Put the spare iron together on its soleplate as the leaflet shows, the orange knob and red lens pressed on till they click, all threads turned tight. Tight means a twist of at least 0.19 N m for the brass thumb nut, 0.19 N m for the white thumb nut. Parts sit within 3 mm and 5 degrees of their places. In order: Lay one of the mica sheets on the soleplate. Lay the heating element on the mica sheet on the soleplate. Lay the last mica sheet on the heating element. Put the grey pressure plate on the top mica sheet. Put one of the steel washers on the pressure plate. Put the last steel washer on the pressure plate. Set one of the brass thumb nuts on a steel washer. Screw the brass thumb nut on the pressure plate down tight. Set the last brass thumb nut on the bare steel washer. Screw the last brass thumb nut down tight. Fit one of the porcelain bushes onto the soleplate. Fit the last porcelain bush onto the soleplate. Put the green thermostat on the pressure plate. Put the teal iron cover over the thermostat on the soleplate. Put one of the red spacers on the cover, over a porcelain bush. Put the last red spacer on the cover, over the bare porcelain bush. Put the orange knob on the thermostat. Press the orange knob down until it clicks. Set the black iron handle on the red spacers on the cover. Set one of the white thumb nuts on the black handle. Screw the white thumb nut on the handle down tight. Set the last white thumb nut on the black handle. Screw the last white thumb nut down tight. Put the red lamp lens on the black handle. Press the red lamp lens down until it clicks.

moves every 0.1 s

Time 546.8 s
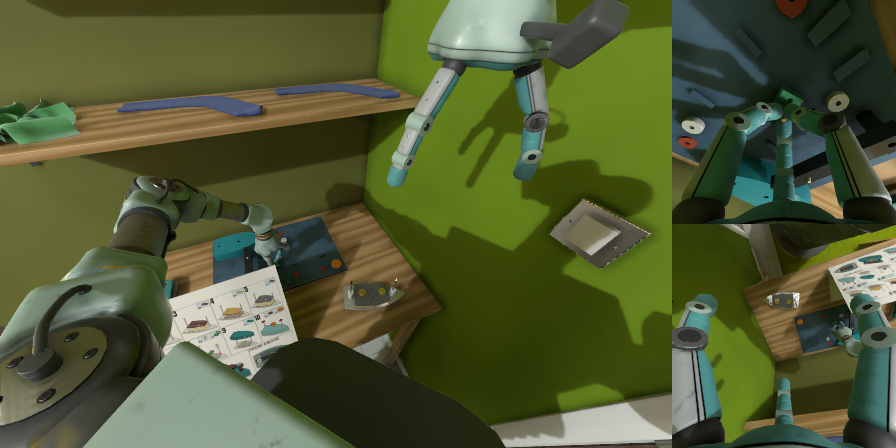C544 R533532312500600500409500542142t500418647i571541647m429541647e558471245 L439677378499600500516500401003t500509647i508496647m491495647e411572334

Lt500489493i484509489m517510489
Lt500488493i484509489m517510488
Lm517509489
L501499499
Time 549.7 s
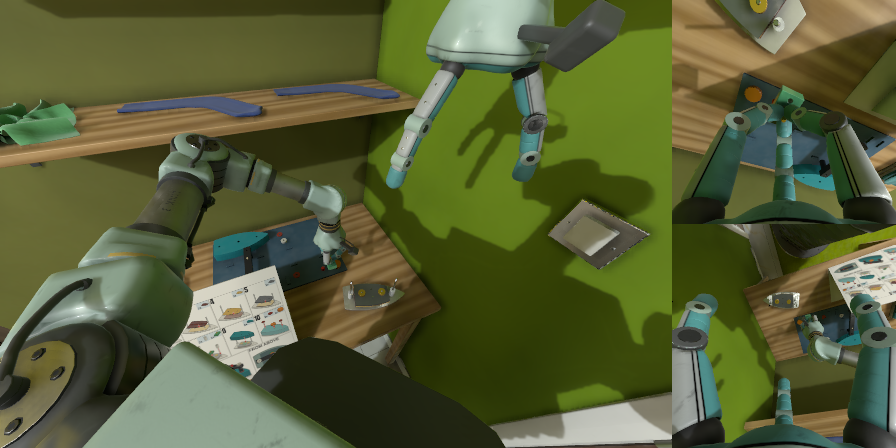C544 R532532312500600500409500542142t500418647i571541647m429541647e558471245 L498645358499600502475502403000t500508646i507496646m493496646e437555345

L564477476500513500500
L564478477500513500500
L563483477500512500500
L559491478501512500500
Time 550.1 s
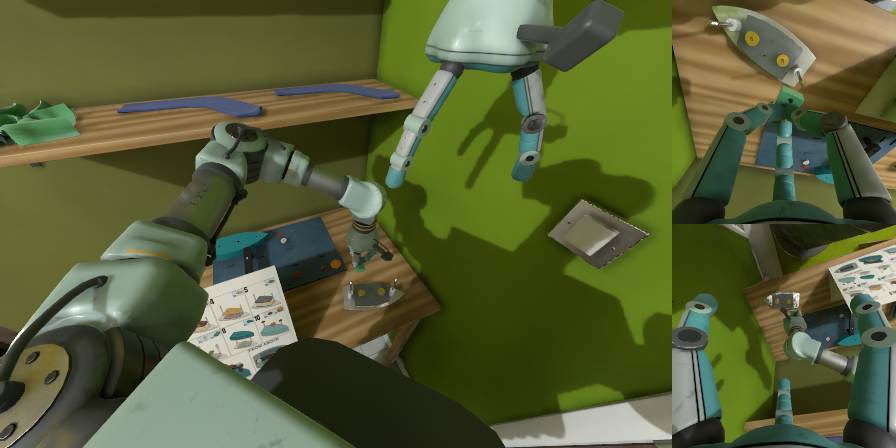C544 R532532312500600500409500542142t500418647i571541647m429541647e558471245 L520638350499600502461502408000t500508646i507496646m493496646e457550346

L542512483
L524531490500505500500
L508538496
L502533498
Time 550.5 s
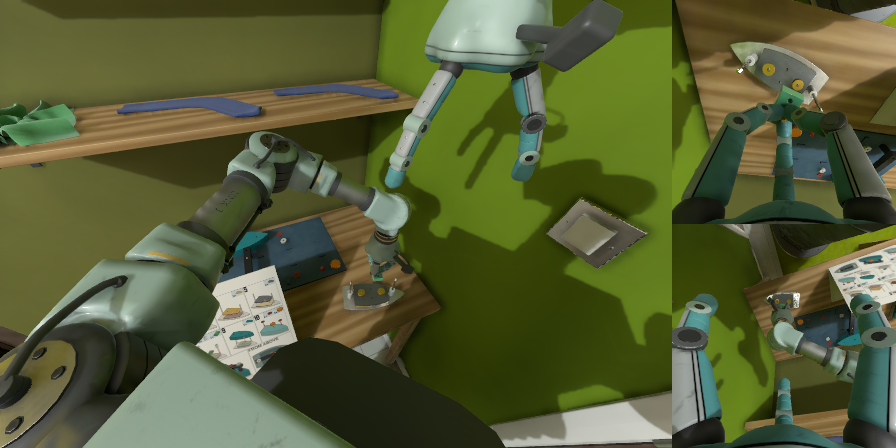C544 R532532312500600500409500542142t500418647i571541647m429541647e557471246 L531645346499600502454501411000t500508646i507496646m493496646e468556345

L499519499
hold
L500502499
hold
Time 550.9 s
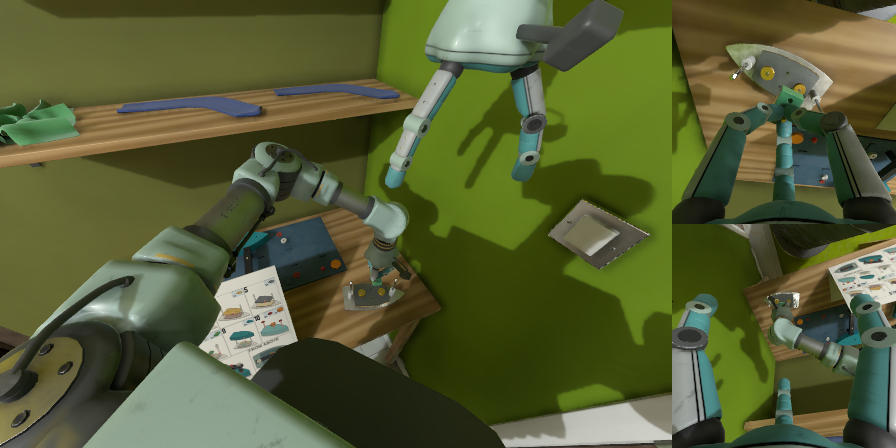C544 R532532312500600500409500542142t500418647i571541647m429541647e558471245 L531649346499600502453502411000t500508646i507496646m493496646e469560344

hold
L500508499502501500500
L499516500503502501500
L499528500
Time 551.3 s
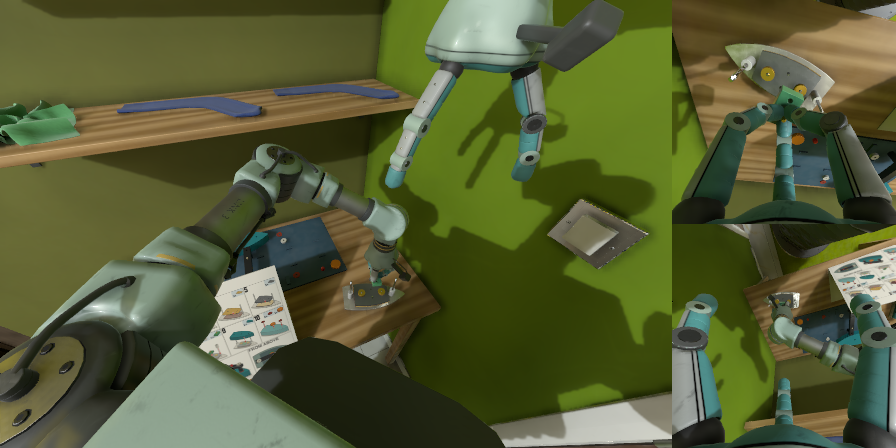C544 R532532312500600500409500542142t500418647i571541647m429541647e557471246 L531652347499600504453503412000t500508646i507496646m493496646e469561344

L499534500
L500539499
L500538498
L500533498
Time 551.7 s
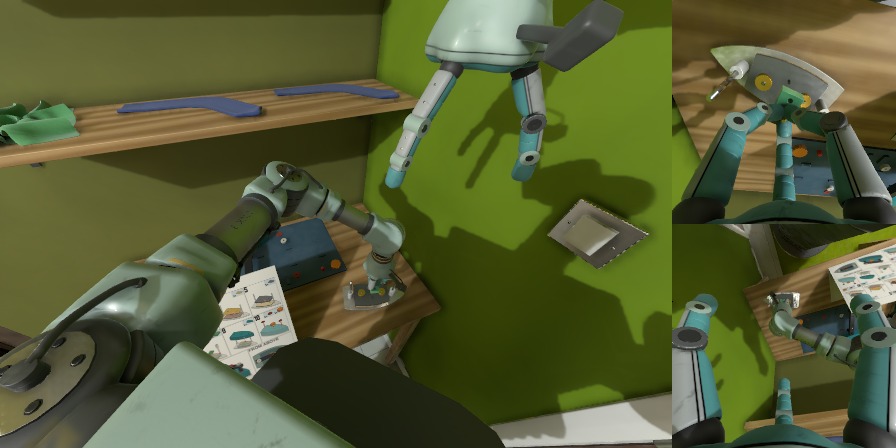C544 R532532312500600500409500542142t500418647i571541647m429541647e557471245 L531664347498600504452503412000t500508646i507496646m493496646e471570343

L500525499
L500514499
L500506499
hold
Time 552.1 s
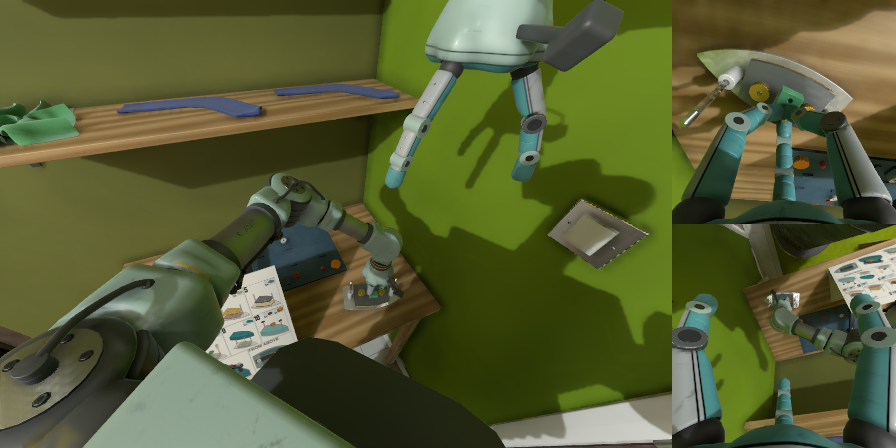C544 R532532312500600500409500542142t500418647i571541647m429541647e557471245 L531670347498600505452503412000t500508646i507496646m493496646e472575342

hold
hold
L499504499502499500500e503498500
L499507499503499500500
L499508498
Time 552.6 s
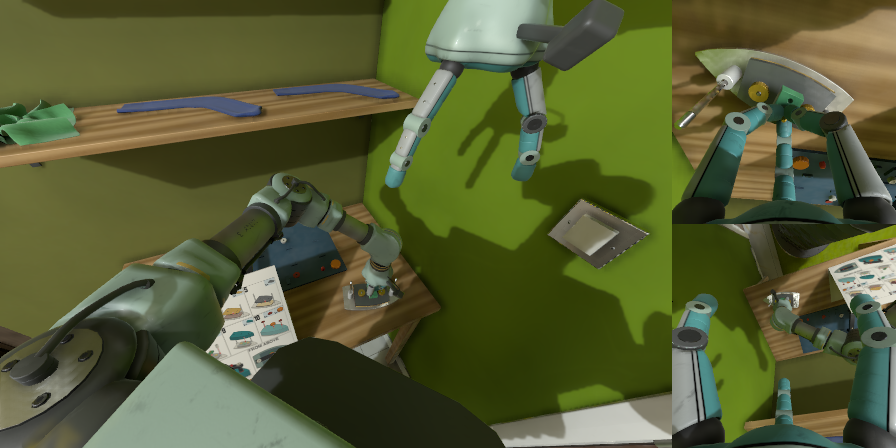C544 R532532312500600500409500542142t500418647i571541647m429541647e557471245 L531671347499600506453505412000t500508646i507496646m493496646e473575342

L499507498
hold
L500503499
hold
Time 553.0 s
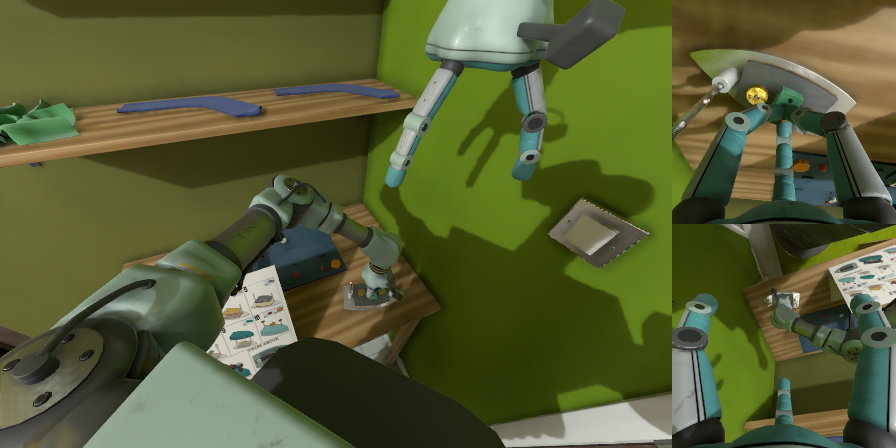C544 R532532312500600500409500542142t500418647i571541647m429541647e557471246 L531673347498600507453506412000t500508646i507496646m493496646e473576341

hold
hold
L500502499
L500504499
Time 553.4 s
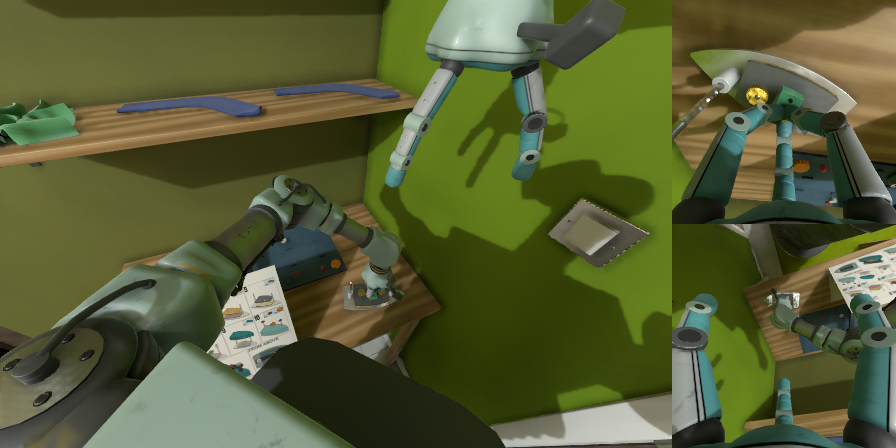C544 R532532312500600500409500542142t500418647i571541647m429541647e557471245 L531673347498600507453506412000t500508646i507496646m493496646e473576341

hold
hold
hold
Lt500492496i488506493m513507492
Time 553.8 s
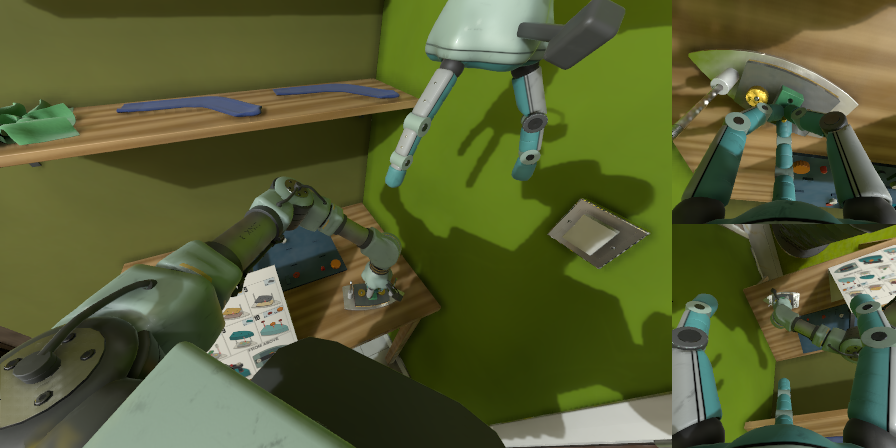C544 R532532312500600500409500542142t500418647i571541647m429541647e557471245 L531674347498600507453506412000t500508646i507496646m493496646e473577341

Lt500497499i496502498m504503498
Lt500501500i501500500m499500500
Lt500502500i502499500m498499500
Lt500503499i502498499m498498499
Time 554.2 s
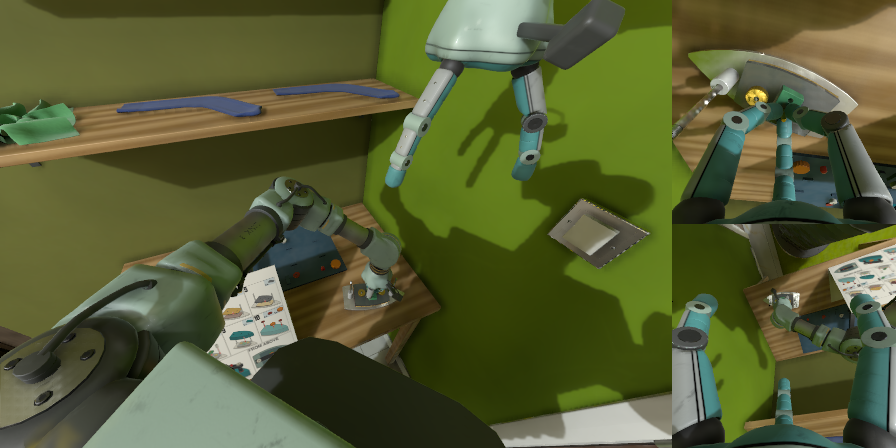C544 R532532312500600500409500542142t500418647i571541647m429541647e557471245 L531674347498600507453506412005t500510646i509495647m490495647e473577341

Lt500504499i503498499m497498499
Lt500504500i504497500m496498500
Lt500504501
L500500499
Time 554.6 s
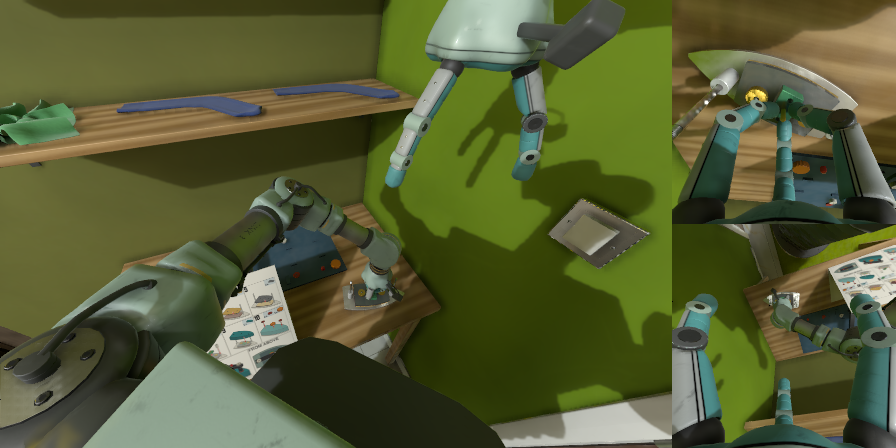C544 R532532312500600500409500542142t500418647i571541647m429541647e557471246 L531674347498600507453506412014t500515646i513492646m487493647e473577341

L500495499m499499500
L499488499
L500476499
L500467499
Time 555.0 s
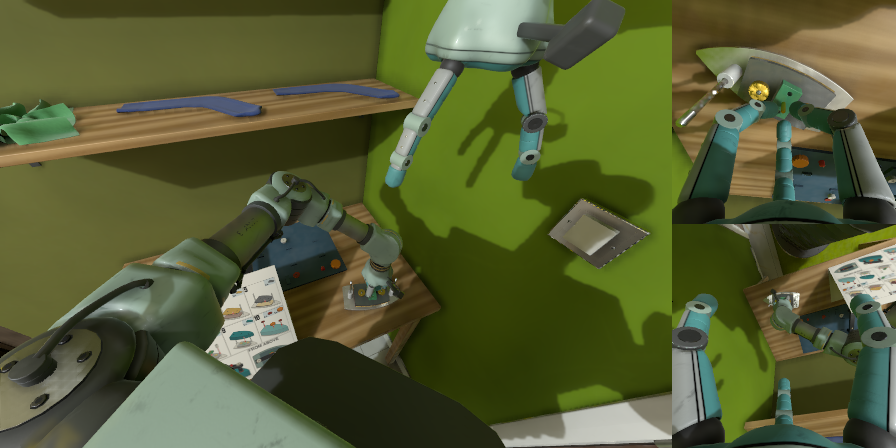C544 R532532312500600500409500542142t500418647i571541647m429541647e557471245 L531669347499600507453506412015t500516646i513492646m486492647e472574342

L500462499
L500462499
L500468499
L500477499
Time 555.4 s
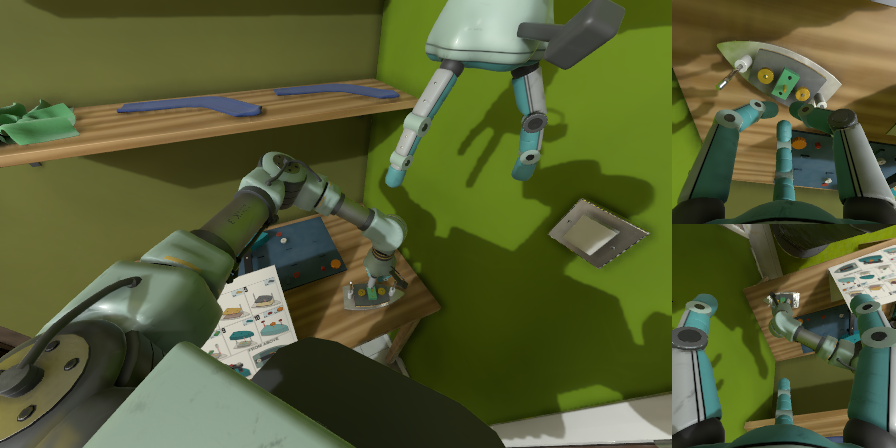C544 R532532312500600500409500542142t500418647i571541647m429541647e557471246 L531656347499600507453506412016t500516646i513492646m486492647e470564344

L500487498
L500495498
hold
hold
L500492499t500505500i504498500m496498500
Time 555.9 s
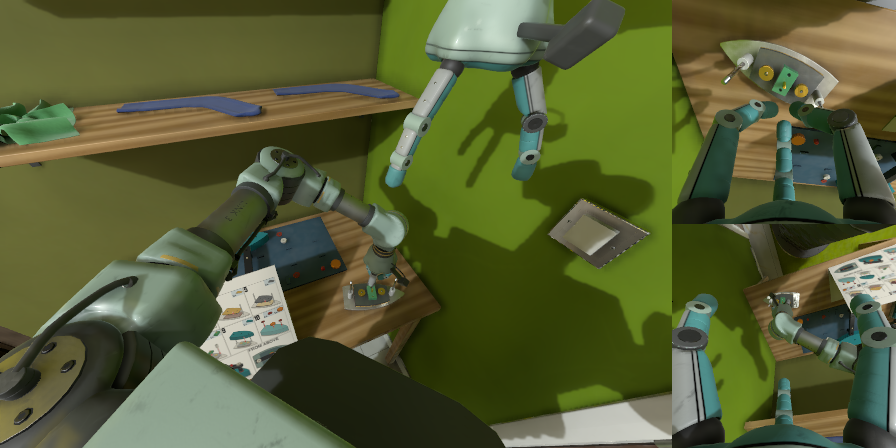C544 R532532312500600500409500542142t500418647i571541647m429541647e557471246 L531654347499600507453506412016t500516646i513492646m486492647e470562344

L500481499t500513500i511494500m489494500
L500466499t500520500i518490500m482490500
L500457499t500524500i522487500m478487500
L500452499t500526500i524486500m476486500
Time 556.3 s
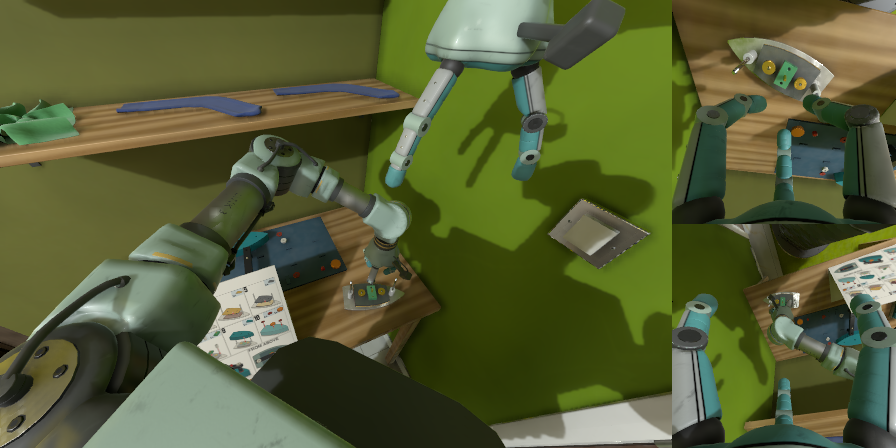C544 R532532312500600500409500542142t500418647i571541647m429541647e557471245 L531644347499600507453506412054t500536647i529483647m470483647e469555345

L500454499t500526500i524486500m476486500
L500463498t500526500i525486500m476486500
L500474499t500526500i523487500m477487500
L500486499t500516499
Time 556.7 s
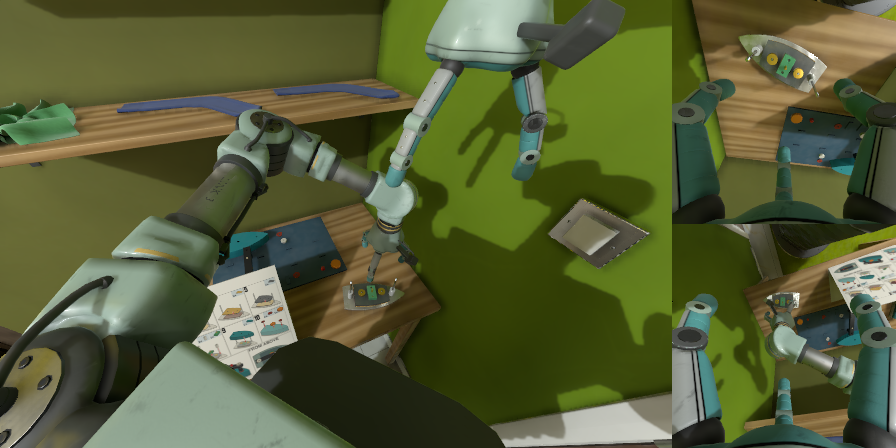C544 R532532312500600500409500542142t500418647i571541647m429541647e557471246 L531630347499600507453506412123t500570647i560465647m440466648e467545345

Lt500508499
Lm498499499
L500501498t500501500
hold
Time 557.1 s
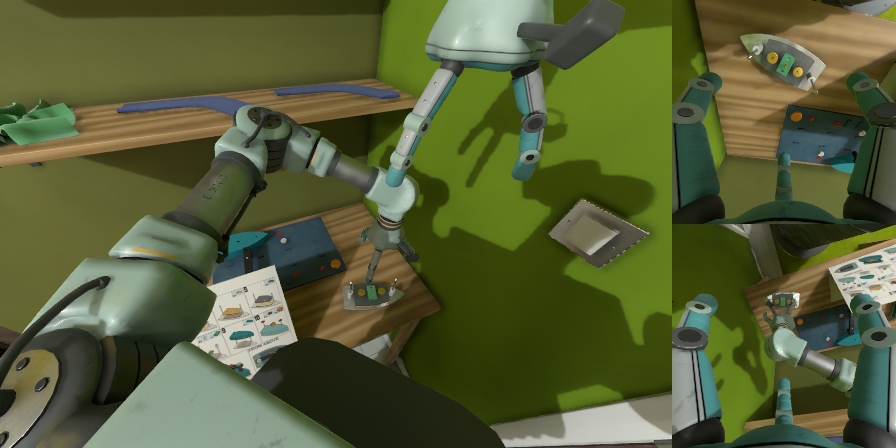C544 R532532312500600500409500542142t500418647i571541647m429541647e557471246 L531629347499600507453506412140t500578646i567461647m433461647e467544344

hold
hold
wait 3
L500501498 B497503495
B489512482
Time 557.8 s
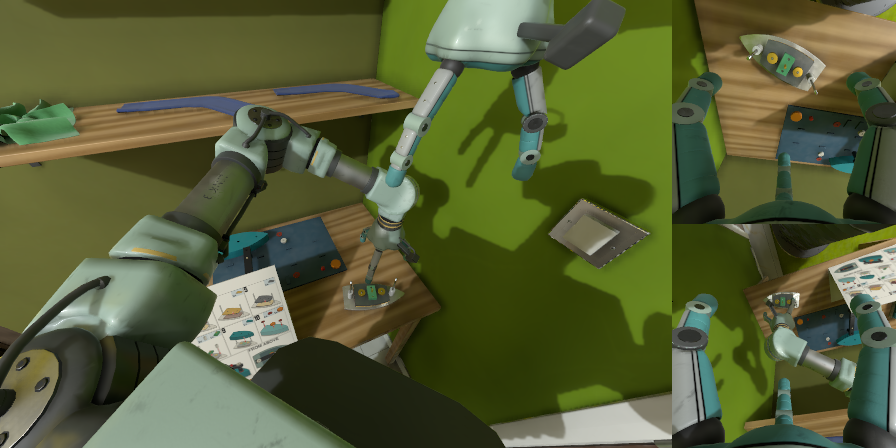C544 R532532312500600500409500542142t500418647i571541647m429541647e557471245 L530629347498600507453505412140t500578646i567461647m433461646e466544344

L499501498 B478525463
B470535448
B466539442
B468537446
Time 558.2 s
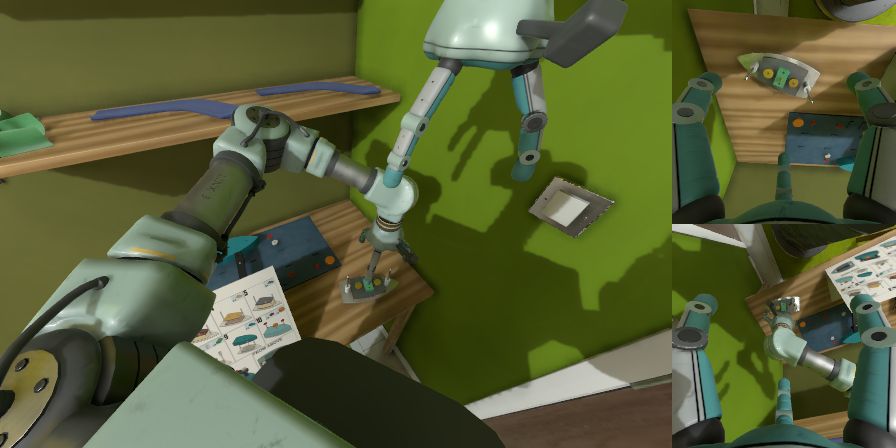C544 R531532311500600500409500542142t500418647i571541647m429541647e555471244 L529629346498600507453505412140t500578646i567461647m433461646e465543344

B474530457
B486517475
hold
hold
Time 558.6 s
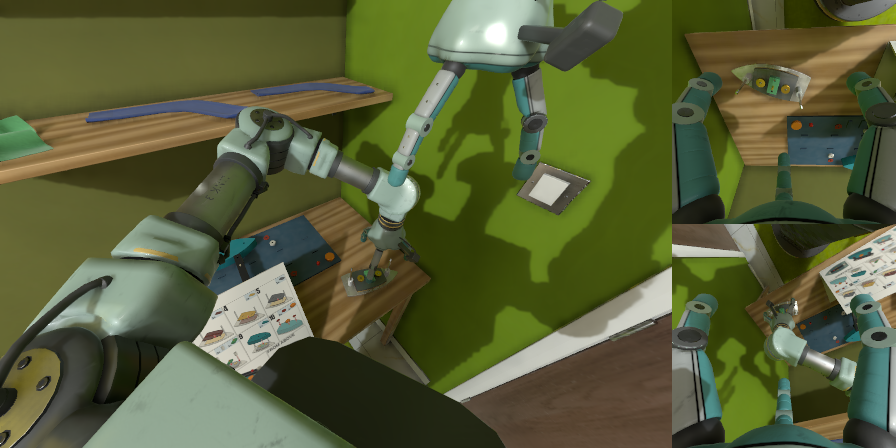C544 R534532313501600500409501542142t500418647i571541647m429541647e562472248 L533629348499600507453506412140t500578646i567461647m433461646e472544346

hold
hold
hold
hold
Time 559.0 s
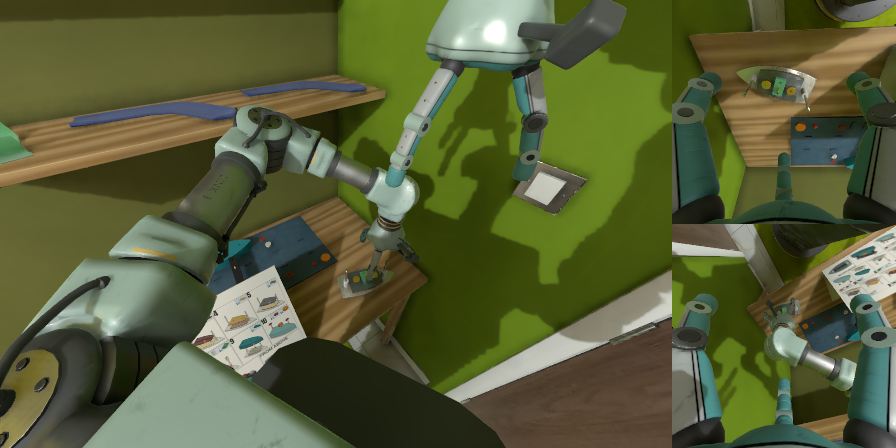C544 R532532312499600500409500542142t500418647i571541647m429541647e556471244 L530629346498600507453505412140t500578646i567461647m433461646e465543344

hold
hold
hold
hold
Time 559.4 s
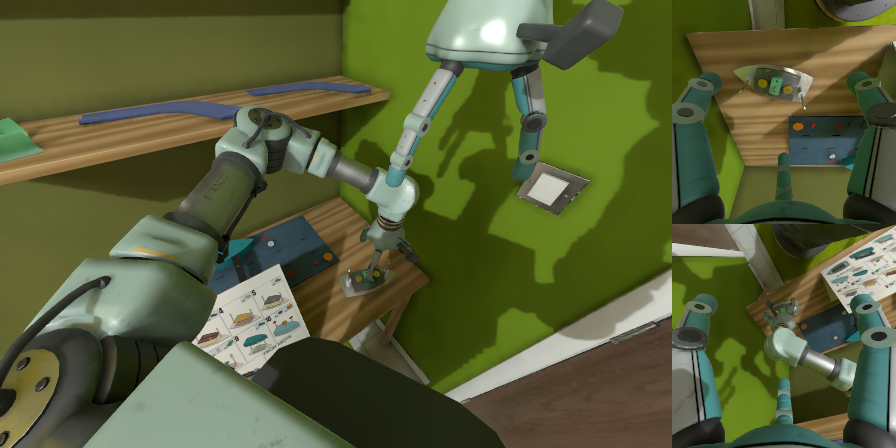C544 R532532312500600500409500542142t500418647i571541647m429541647e558471246 L531629347499600507453506412140t500578646i567461647m433461646e468544345

hold
hold
R498503496 L498502498
R498510497e500511504 L499509498e501509500
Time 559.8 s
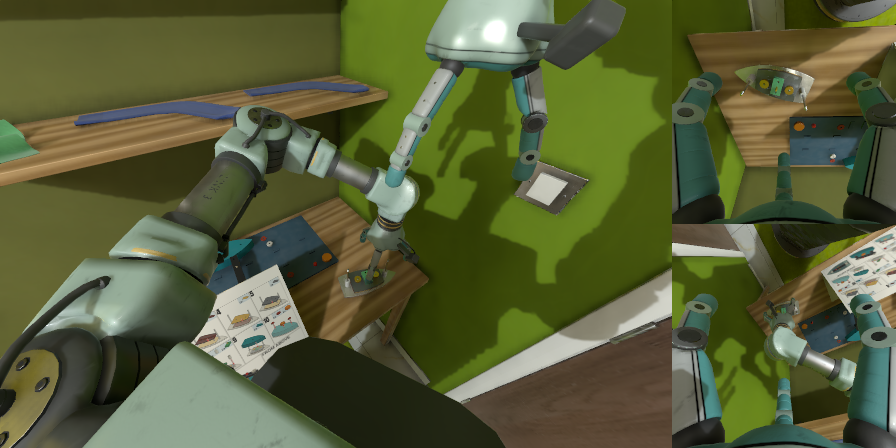C544 R532532312500600500409500542142t500418647i571541647m429541647e557471245 L530629347499600507453506412140t500578646i567461647m433461646e466544344

R500520499e500521505 L500519499e501519500
R501530500e500529505 L501529499e501528500
R502534500e501531504 L501534500e501531500
R501532499e501529503 L501531500e501529500
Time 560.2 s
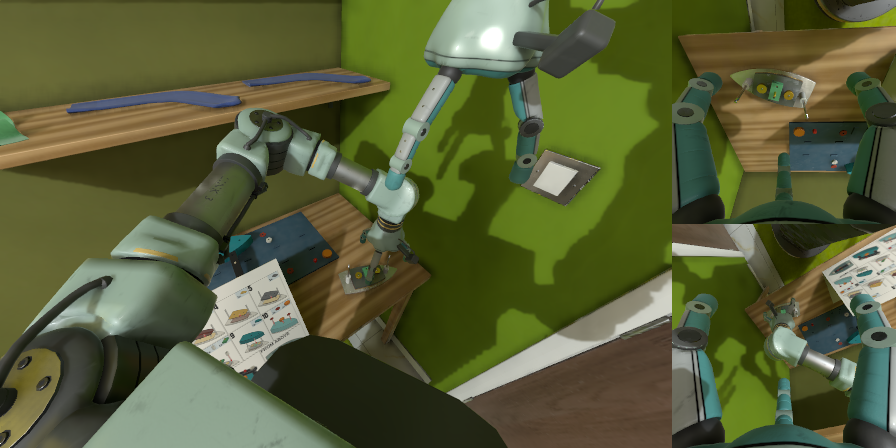C544 R532534312500600500409500542142t500418647i571541647m429541647e558471246 L531630347499600507453505412140t500578646i567461647m433461646e467545344

R500529497e501528503 L500529499e501527500
R499526497e500527503 L499525498e500525500
R500523497e500527503 L499523498e500523500
R500518498e499525502 L500517498e500519499
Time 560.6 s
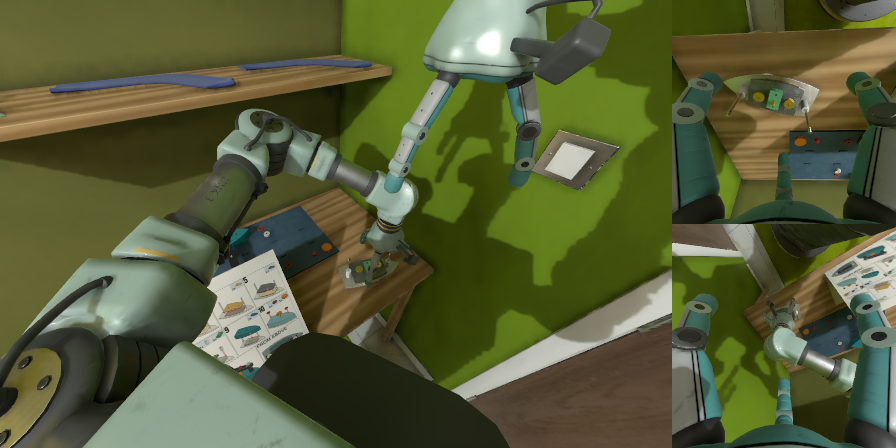C544 R532534312500600500409500542142t500418647i571541647m429541647e558471246 L530631347498600507453506412140t500578646i567461647m433461646e467545345

hold
hold
L500500499
hold
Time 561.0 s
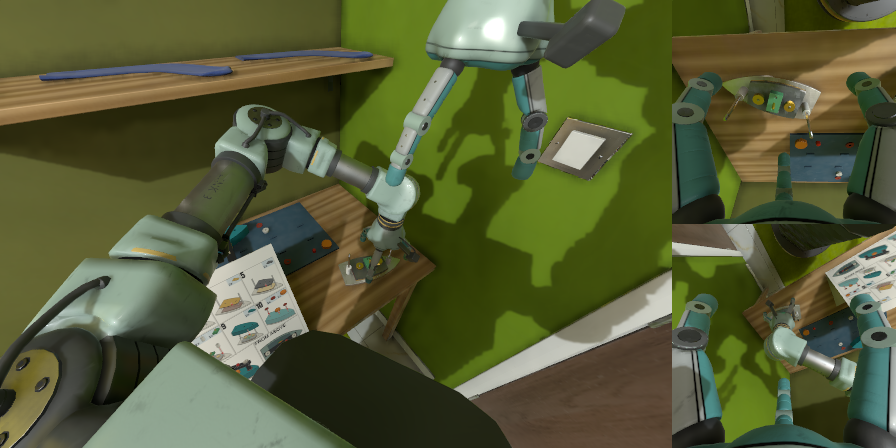C544 R532532312500600500409500542142t500418647i571541647m429541647e557471246 L531629347499600507453506412140t500578646i567461647m433461646e467544344

hold
hold
L492498501500498500500
L483495504500497500500
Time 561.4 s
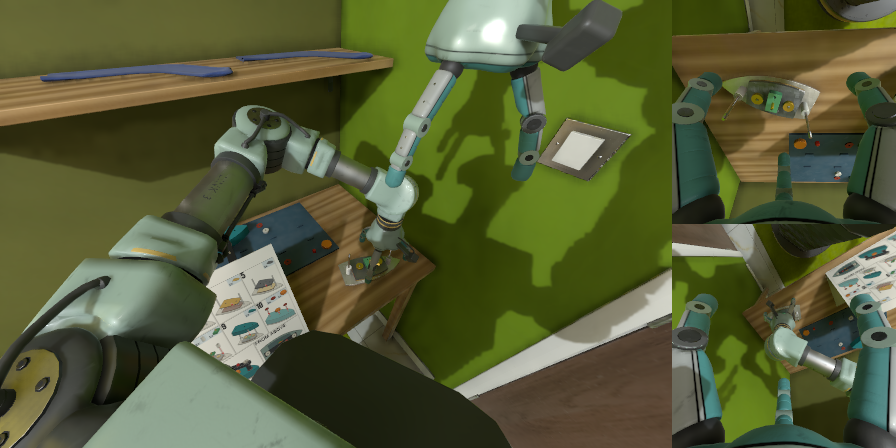C544 R532532312500600500409500542142t500418647i571541647m429541647e557471246 L529629347498600507454505412140t500578646i567461647m433461646e466544344

L464496510500493499500
L449501515500490499500
L436505518499488499500
L431506520499487499500
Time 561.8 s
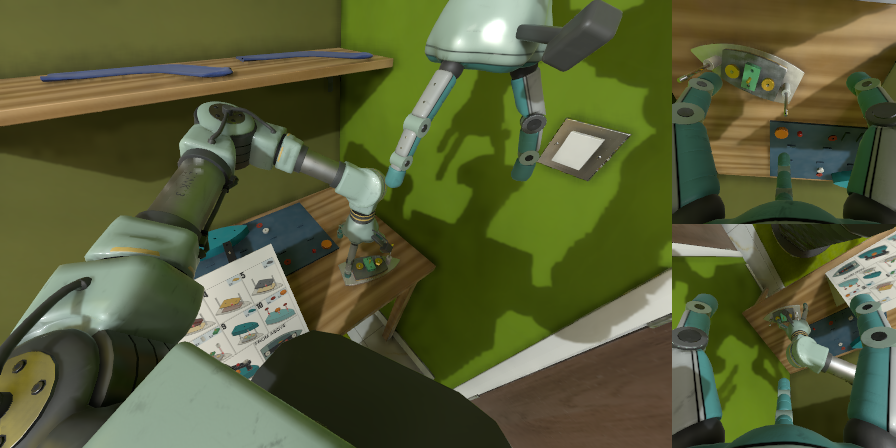C544 R532532312500600500409500542142t500418647i571541647m429541647e558471246 L512629353499600506464505407140t500578646i567461647m433461646e451543345

L430507520499487499500
R501501498 L430507520499486499500
L431507520499486500500
L431506520499486500500
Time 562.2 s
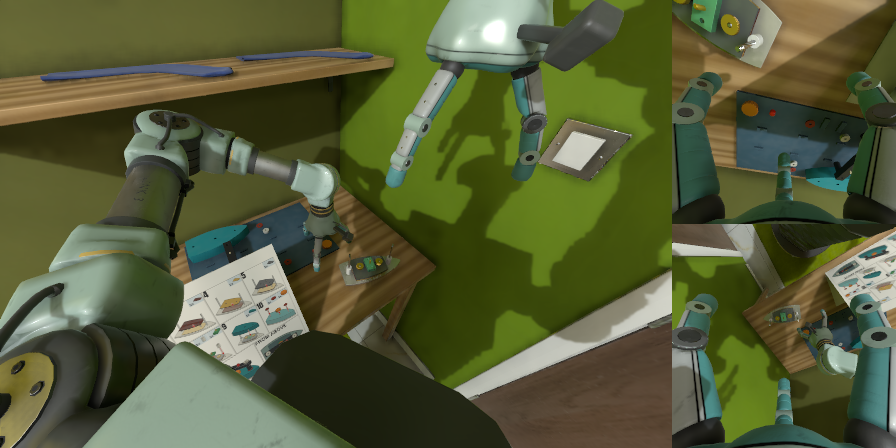C544 R533532312500600500409500542142t500418647i571541647m429541647e558471246 L488631360499600505480505402140t500578646i567461647m433461646e428544342

L430506520500486500500
L430506520500486500500
L430506520500487500500
L431506520499487500500
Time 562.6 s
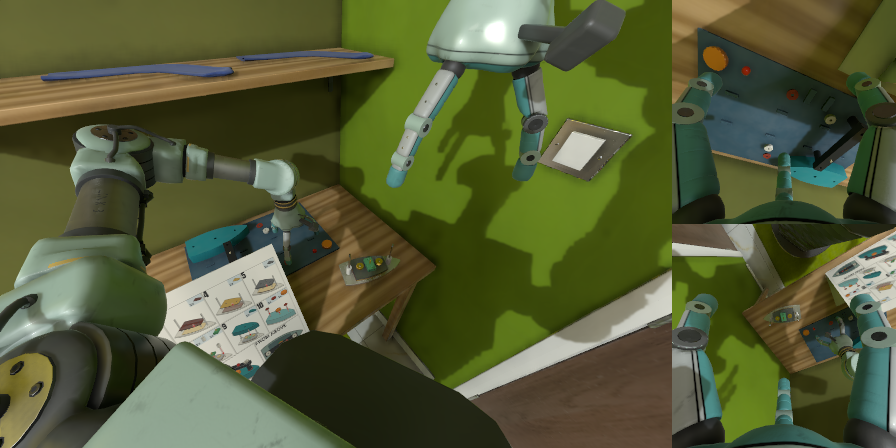C544 R533532312500600500409500542142t500418647i571541647m429541647e558471246 L463633368499600504496504400140t500578646i567461647m433461646e409547335

L430506520499486499500
L430506521499486499500
L430506521500486500500
L431506520500487500500
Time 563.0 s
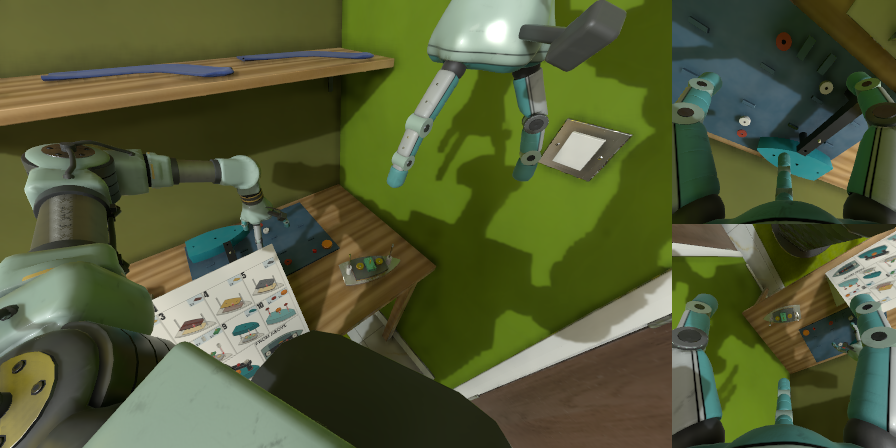C544 R533532312500600500409500542142t500418647i571541647m429541647e559471246 L439635375500600503513503401140t500578646i567461647m433461646e396551326

L431506520500486500500
L430506520499486500500
L430506520499486500500
L430506520499487500500e498505497
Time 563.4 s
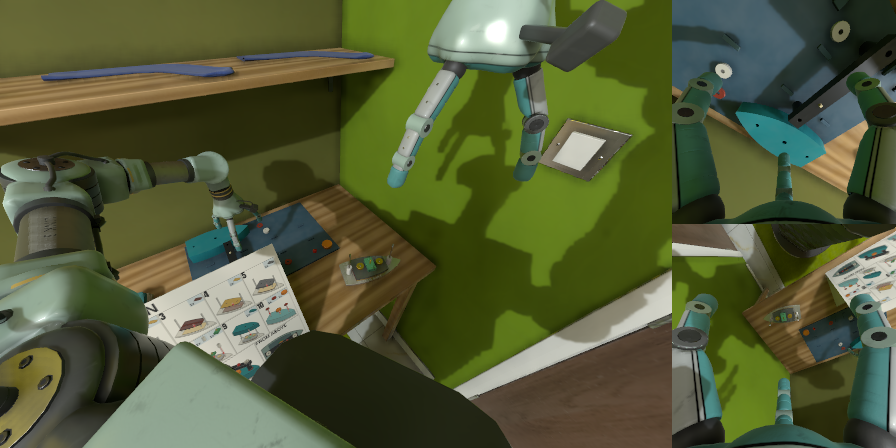C544 R533532312500600500409500542142t500418647i571541647m429541647e559471246 L415637383500600501529501404140t500578646i567461647m433461646e390554321

L430506520500487500500e502505503
L431506520500487501500e509506509
L438510518500487501500
L447515515500489501500
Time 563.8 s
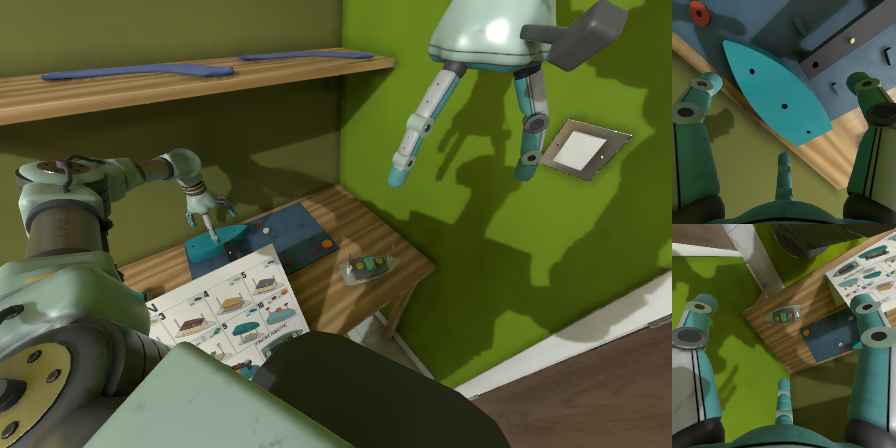C544 R533532312500600500409500542142t500418647i571541647m429541647e559471246 L391639389500600500544500410140t500578646i567461647m433461646e391556322

L466521509
L483523504
L496517500
hold
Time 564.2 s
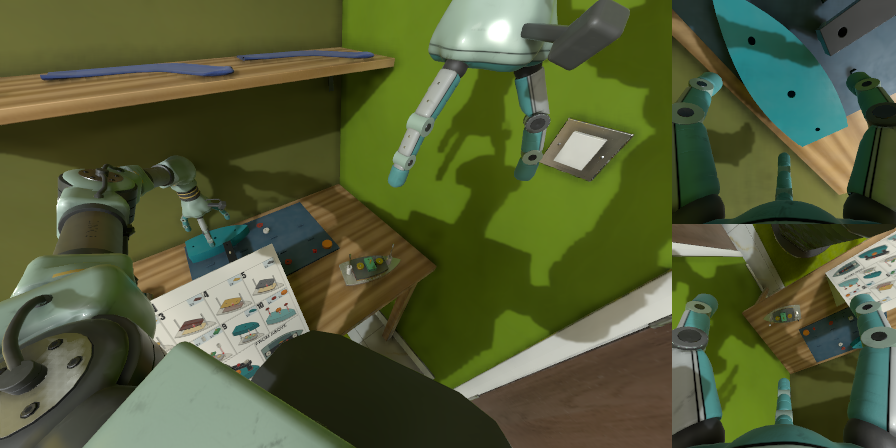C544 R533532312500600500409500542142t500418647i571541647m429541647e559471245 L385646391500600500547500412140t500578646i567461647m433461646e396562326

hold
hold
L501500498500499500500
hold
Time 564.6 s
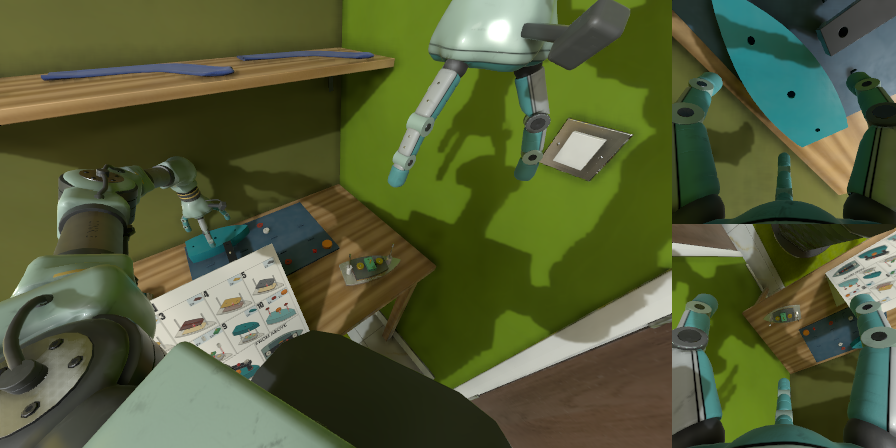C544 R533532312500600500409500542142t500418647i571541647m429541647e559471246 L385646391500600500548500412140t500578646i567461647m433461646e396562326

hold
L502507499
L502515498
L503523498
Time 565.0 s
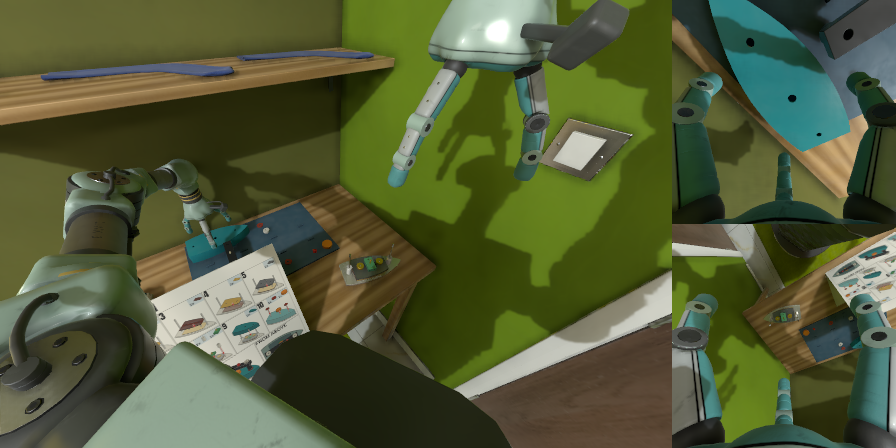C544 R533532312500600500409500542142t500418647i571541647m429541647e559471246 L385650392500600500548500412140t500578646i567461647m433461646e397564327

L502525498
L501521498
L501516498
hold
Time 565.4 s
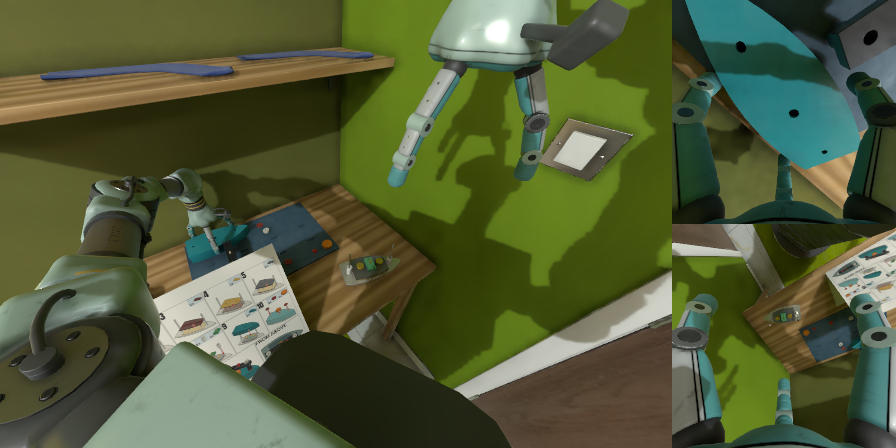C544 R533532312500600500409500542142t500418647i571541647m429541647e559471245 L385657391500600500548500412140t500578646i567461647m433461646e401569328

L501504498
hold
hold
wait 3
L501498498
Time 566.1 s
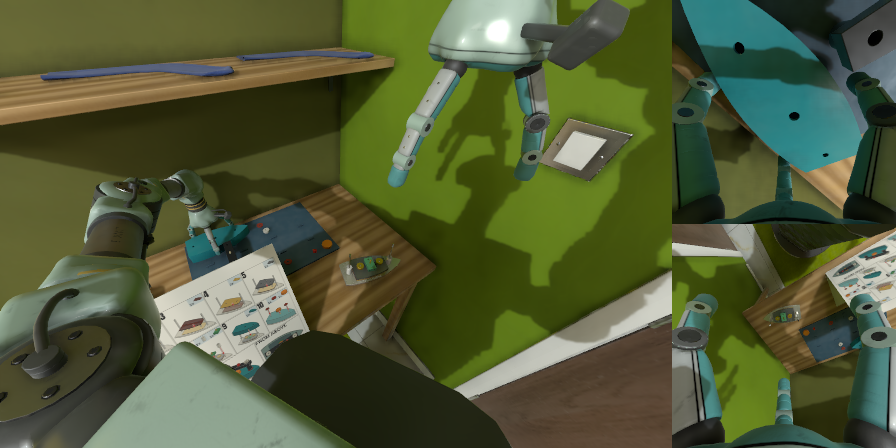C544 R533532312500600500409500542142t500418647i571541647m429541647e559471246 L385657392500600500548500412140t500578646i567461647m433461646e401570329

hold
hold
hold
hold
Lt500491500i493504500m508504500
